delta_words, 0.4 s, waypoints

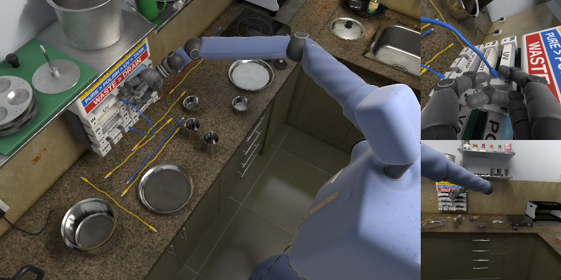R -350 1172 987, -80 40 -45, -48 -88 6, 0, tips 0 -18 169, 15 24 178, -15 -24 120. Base. Camera 1502, 0 83 55, 100 0 0

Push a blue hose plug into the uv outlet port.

R right 13 up 2 near 14 tipaway 3 cw 11 tipleft 9t500500500i500501501m500498499
